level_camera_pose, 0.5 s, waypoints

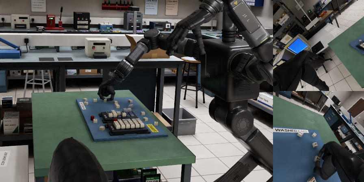R -141 574 1978, 0 100 0, -84 0 54, 5, tips 18 32 107, 18 60 109, 6 44 74, -10 41 66, -21 39 59. L 167 177 1223, 0 100 0, 96 0 27, 96, tips 15 12 123, 21 -106 124, 4 -106 125, -13 -107 122, -28 -104 102. Base. Camera 589, 1 25 97, 100 -4 0
R465643744500600500416500554005t500500500i500500500m500500500r500500500l500500500 L542544556500600500596500527096t500500500i500500500m500500500r500500500l500500500 B500500500

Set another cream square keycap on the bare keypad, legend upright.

R465643743500600500414500551000t500506497i501495496m500500495r500500495l501501495
